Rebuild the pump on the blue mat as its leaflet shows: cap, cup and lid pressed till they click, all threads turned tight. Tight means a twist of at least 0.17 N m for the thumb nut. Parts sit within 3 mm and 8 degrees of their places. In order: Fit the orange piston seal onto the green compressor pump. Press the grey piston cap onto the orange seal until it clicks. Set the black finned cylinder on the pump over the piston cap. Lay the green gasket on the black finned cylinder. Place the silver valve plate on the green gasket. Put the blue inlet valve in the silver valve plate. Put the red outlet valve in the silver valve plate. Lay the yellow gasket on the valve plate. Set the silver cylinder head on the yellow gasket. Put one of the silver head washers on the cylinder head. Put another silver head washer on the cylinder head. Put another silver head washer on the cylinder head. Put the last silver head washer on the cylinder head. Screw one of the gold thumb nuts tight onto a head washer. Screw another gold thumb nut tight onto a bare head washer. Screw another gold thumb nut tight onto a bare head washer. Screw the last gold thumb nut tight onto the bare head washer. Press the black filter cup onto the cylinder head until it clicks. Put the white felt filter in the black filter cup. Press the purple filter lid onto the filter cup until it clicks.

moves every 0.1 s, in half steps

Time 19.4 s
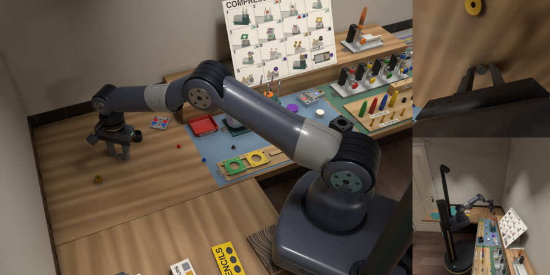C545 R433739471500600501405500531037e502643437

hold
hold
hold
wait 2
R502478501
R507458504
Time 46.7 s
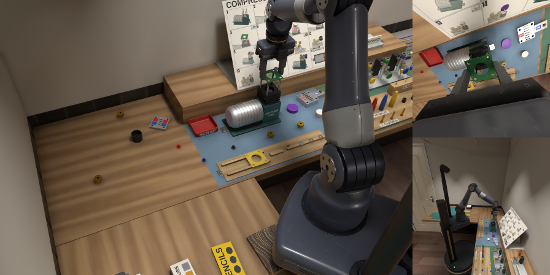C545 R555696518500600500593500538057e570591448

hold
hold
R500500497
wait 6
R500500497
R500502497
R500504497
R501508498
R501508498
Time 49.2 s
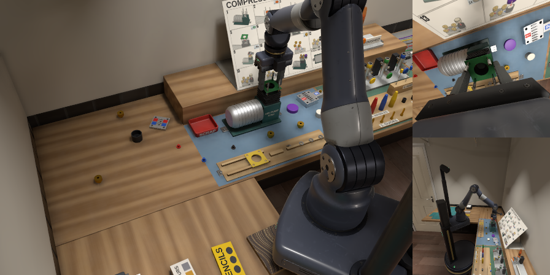C545 R555706517500600500593500538057e569595452

R500520497
R498508499502500501500
R500500500502500501510
R501498498
hold
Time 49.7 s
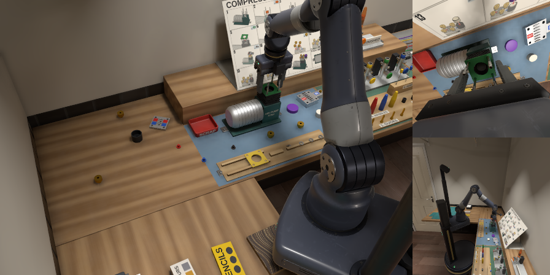C545 R555709517500600500593500538067e569595453

hold
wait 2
R500480500
R500460500
R500444497
R500434497
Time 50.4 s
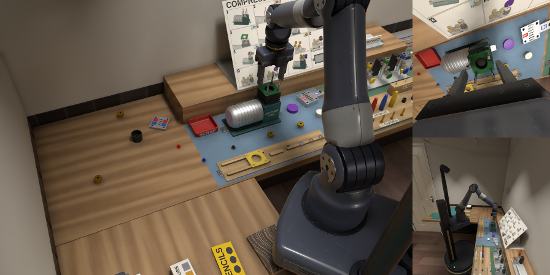C545 R555700517500600501593500538067e570593450

R488430498500502500500
R473434496498506499505
R439458492498512499500
R411484492499516502500
R397504491499520502500
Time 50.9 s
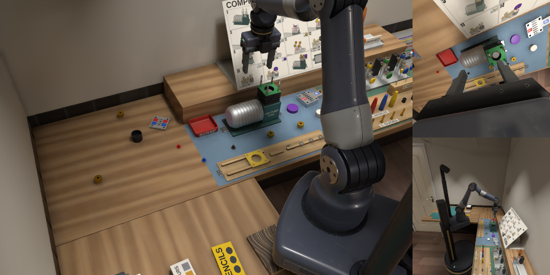C545 R540688516500600500596500528072e566590445

R395512489500522500500
R398520489500520500500
R398526489502520501500
R400530490500520503500
R400532490499520502500
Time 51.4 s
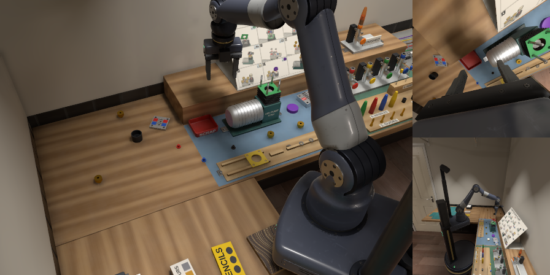C545 R512695514500600500600500509072e553597448

R401536492500520500500
R402536490500518500500
R402536490500518503500
R404538491500520503500
R404540491500520500500
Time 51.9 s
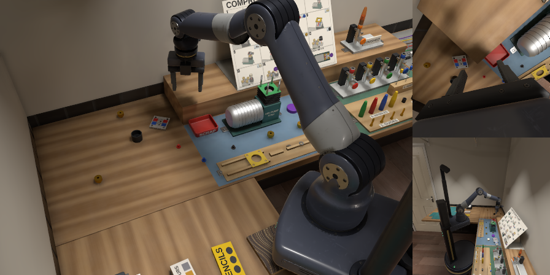C545 R487705512500600500600500492072e536609453

R405540490500518500500
R412544490502516501500
R421550492500516503500
R443556494500512503500
R463562495500508500500
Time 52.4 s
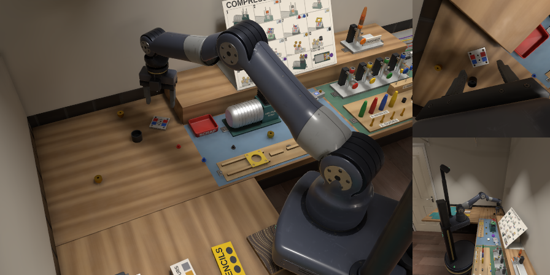C545 R465718510500600500597500477072e522627456

R483562499
R493558499
R498548499500500503500
R500536500
R503520500
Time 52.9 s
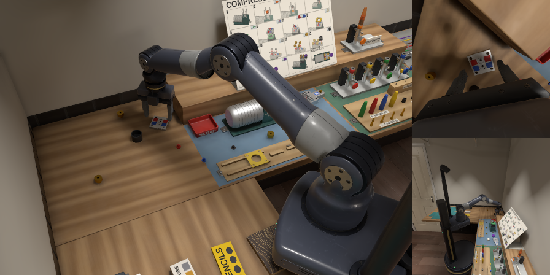C545 R462733510500600500597500476072e518637458

R503506500
hold
hold
hold
hold
R503498500
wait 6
R503512500
R503526500
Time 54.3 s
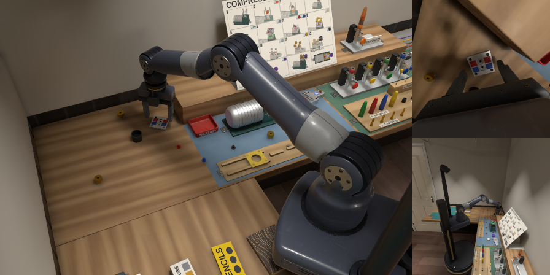C545 R462735510500600500597500476072e518638458

R503530500
R500524500
R500514500
hold
hold
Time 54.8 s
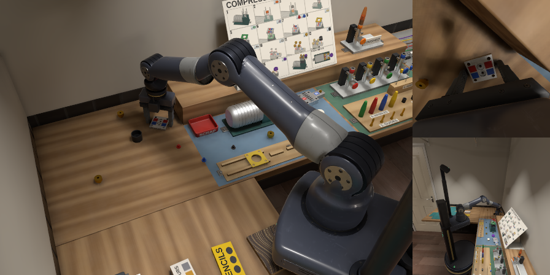C545 R462740510500600500597500476072e517641459

R503496500500500500460
R503498500500500500460
R501498498500500500460
R501498498500500500460
R501498498500500500490
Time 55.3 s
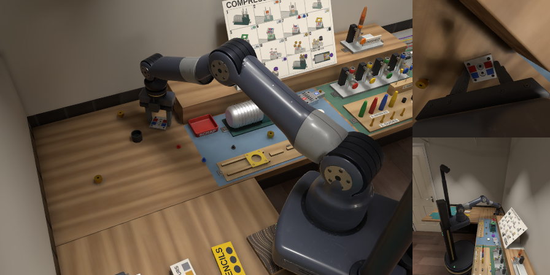C545 R463740510500600500597500476058e517641459

R503498500500500500490
R503498500500500500490
hold
R501498498
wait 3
R501480498
R501460498
R503444500
R506434499500498500500
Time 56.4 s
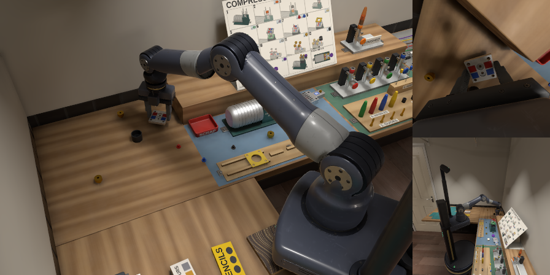C545 R463732510500600500597500476058e518637458

R513426500500494500500
R523426501500486500500
R542430503500472500500
R561434504500460500500
R580440506500448500500
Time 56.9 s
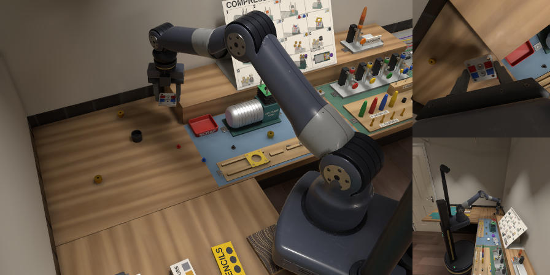C545 R473713511500600500600500501058e526621455

R590450507500440500500
R595456507501436498500
R595456507501436498500
R597454507500434500500
R597454507500434500500
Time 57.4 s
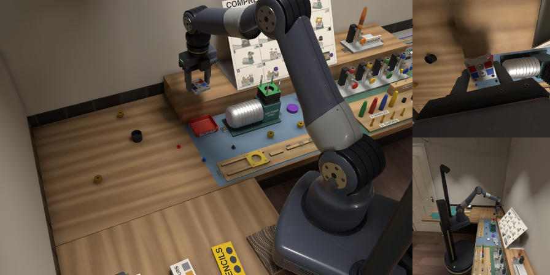C545 R499701513499600500582501557058e542605452

R597458507501434498500
R597460507501434498500
R597462507498434499500
R600462507500432497500
R602468508501430498500
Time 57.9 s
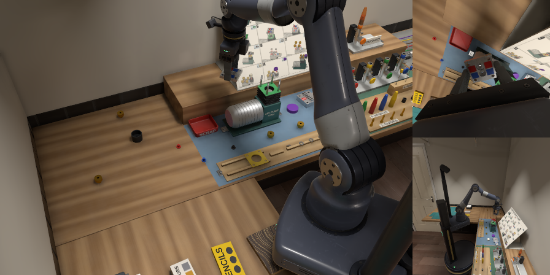C545 R522691515500600500539500592058e557594447

R602472508500430500500
R600482507500430500500
R602492508501430498500
R592510508501436498500
R576526505501448498500
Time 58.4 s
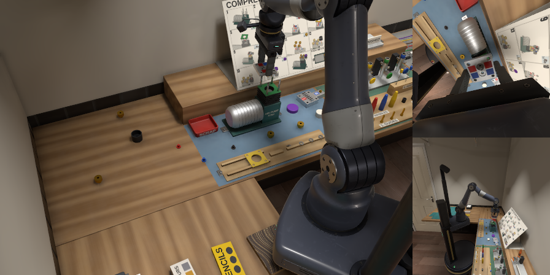C545 R551689517500600500472500596058e569590445

R546534504501468498500
R520534501500486500500
R503520500
hold
hold
hold
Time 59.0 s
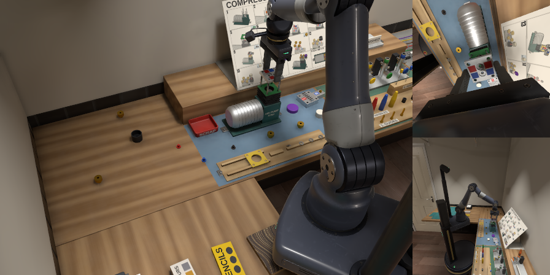C545 R555695517500600500462500593058e571591447

hold
hold
R498500499
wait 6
R501500498
R500502497
R500506497
R500508500
